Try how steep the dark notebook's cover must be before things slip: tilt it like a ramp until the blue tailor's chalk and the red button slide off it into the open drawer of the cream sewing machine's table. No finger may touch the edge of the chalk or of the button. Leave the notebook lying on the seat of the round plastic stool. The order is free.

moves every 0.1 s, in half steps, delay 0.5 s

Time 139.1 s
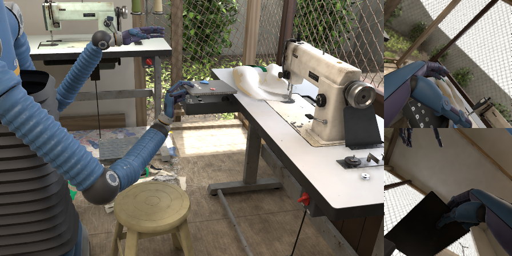C525 R501635636586459532462409486012t516527645i523554642m506554641r491535558e436667502 L463588674593494464464503407116t515527639i523389642m506389642r489389637e328687670

R458520572500508503500e497478582
R470516559498506504500t502524498e508470567
R477514546498504507500e508472553
R484510529497504508500e506480536
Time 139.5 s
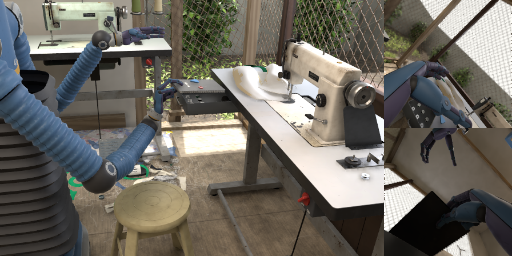C525 R491639652587460527461409490012t516527645i523554642m506554641r491535558e428670522 L463588674593494464464503407116t515527639i523389642m506389642r489389637e328687670

R491504517497502508500e505486523
R496502507498500507500e507490513
Re510490507
R499498499499500501500
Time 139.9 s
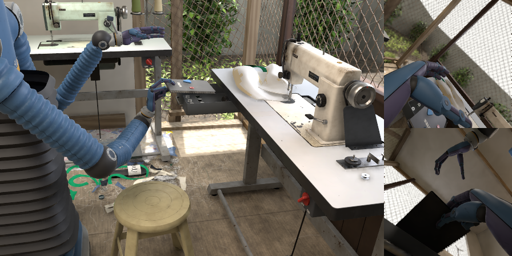C525 R483645667590463522463407492012t516527645i523554642m506554641r491535558e429665537 L463588674593493464464503407116t515527639i523389642m506389642r489389637e328687670

Re504494504
hold
hold
hold
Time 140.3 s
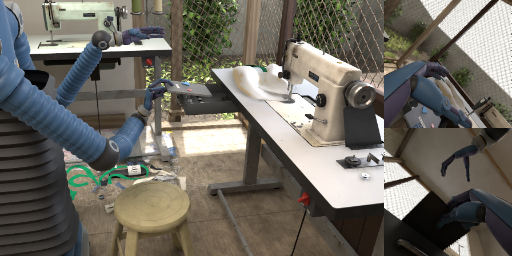C525 R482647671593469521469405494012t515527644i523554642m506554641r491535558e430663539 L463588674593494464464503407116t515527639i523389642m506389642r489389637e328687670

R500494497501502501500
R503494497500502506500
R504492499498500507500e506498500
R504492499497500508500e513492499
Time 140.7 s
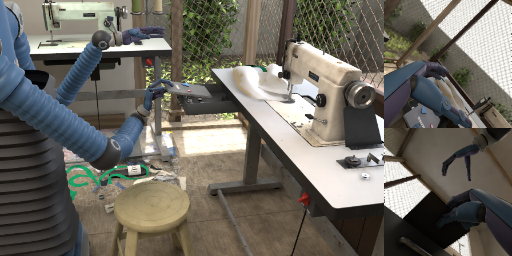C525 R482648671593470522470405495012t515527644i523554642m506554641r491535558e431662539 L463588674593494464464503407116t515527639i523389642m506389642r489389637e328687670

R503490500497502508500e514488500
R501488499498500510500e513488502
R501488499498500507500e507492499
R504486499498500507500e501498499
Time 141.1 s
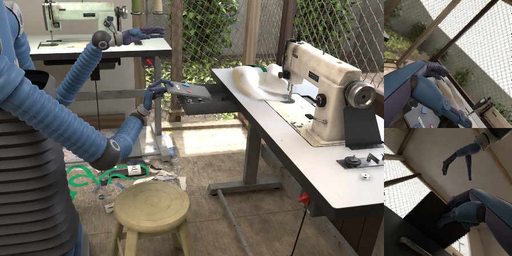C525 R483648670594474521474403495012t515527644i523554642m506554641r491535558e431663538 L463588674593493464464503407116t515527639i523389642m506389642r489389637e328687670

R504484499498500507500
R504486499498500507500
R503484500498500507500e507494502
R504482499500500508500e516486502
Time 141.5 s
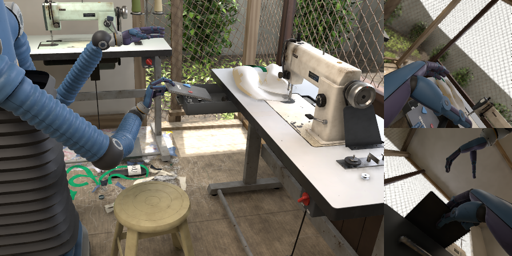C525 R484647671596482521482402498012t515527644i523554642m506554641r491535558e434661537 L463588674593493464464503407116t515527639i523389642m506389642r489389637e328687670

R504480499498500507500t501525498m499491495e518482502
R504480499498500507500e516482502
R504482499498500507500e508490503
R504480499498500507500e506494503
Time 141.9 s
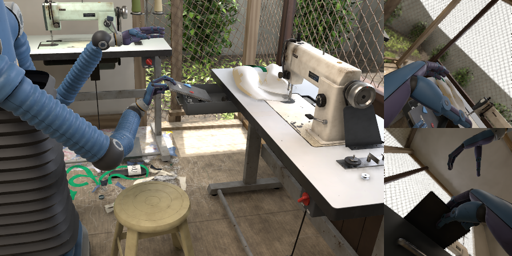C525 R485645671597487521487401499012t515527644i523554642m506554641r491535558e434661536 L463588674593494464464503407116t515527639i523389642m506389642r489389637e328687670

R506480500498500507500e510490505
R506476500498500507500e515484505
R506476500500500508500e518480505
R506480500498500510500e518480505
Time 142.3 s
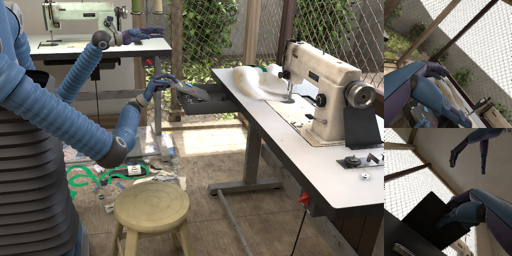C525 R486643671597494522494400501012t514527644i523554642m506554641r491535558e437658535 L463588674593493464464503407116t515527639i523389642m506389642r489389637e328687670

R506480500497500508500e511486503
R506480500498500507500e506492503
R507480499498500507500e510490505
R507480499498500507500e515482505
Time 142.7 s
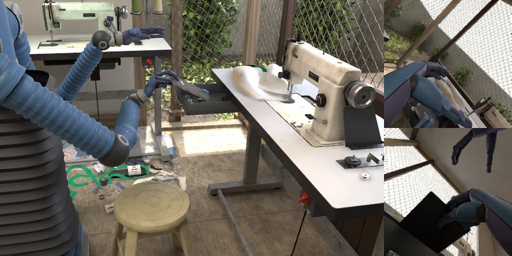C525 R487640672598501522501400502012t514527644i523554642m506554641r491535558e441655535 L463588674593494464464503407116t515527639i523389642m506389642r489389637e328687670

R507480499498500507500e517478506
R506482500498500507500e517478506
R504488499500500506500e508488506
R501490499500500503500e503496506
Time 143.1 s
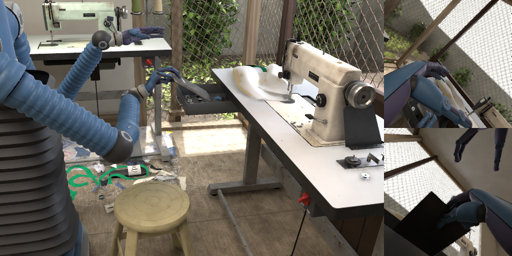C525 R489637672597509521508400504012t514527644i523554642m506554641r491535558e443652535 L463588674593494464464503407116t515527639i523389642m506389642r489389637e328687670

R501490499e500498506
Re498498504
hold
hold
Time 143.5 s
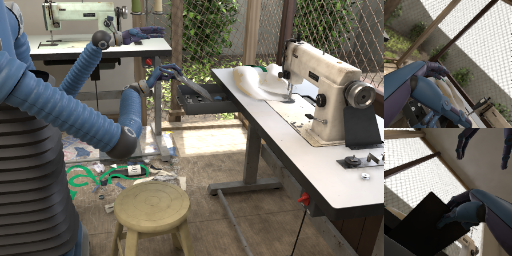C525 R491635672596516521515401505012t514527644i523554642m506554641r491535558e446649535 L463588674593494464464503407116t515527639i523389642m506389642r489389637e328687670

R497496497
hold
Rt503524498
R494496497502500496500
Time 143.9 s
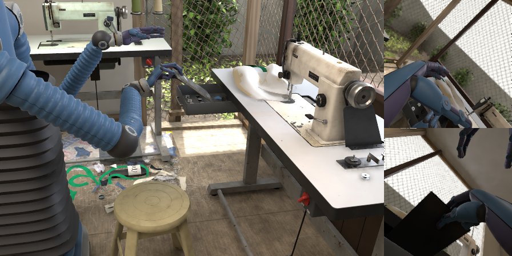C525 R491634673596516521516401505012t514527644i523554642m506554641r491535558e446648536 L463587674593493464464503407116t515527639i523389642m506389642r489389637e328687670

R489496497503500489500
R480498494505500482500
R473500492506500475500
R469502491508500471500e500498508
